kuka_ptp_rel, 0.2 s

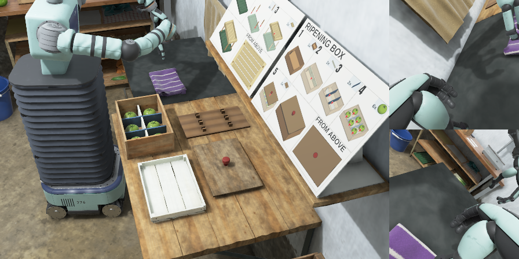R joints 83 18 -70 66 121 -73 -27, 487 104 104, 2 -6 -100, -24 97 -6, 48, tips 13 9 104, 18 70 105, 4 70 105. L joints 34 81 -30 117 82 -66 48, 483 322 143, 0 0 -100, -96 27 0, 37, tips 8 -17 104, 17 -73 105, 4 -60 106. Torso joints 249. Base. Camera 574 -1787 1149, 3 78 -63, 100 -4 0

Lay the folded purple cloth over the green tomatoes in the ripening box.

R: PTP_REL {A1 -3.05, A2 -1.06, A3 -0.19, A4 -2.08, A5 -2.04, A6 1.45, A7 -3.19}
R: GRIP(48.5)
L: GRIP(36.8)
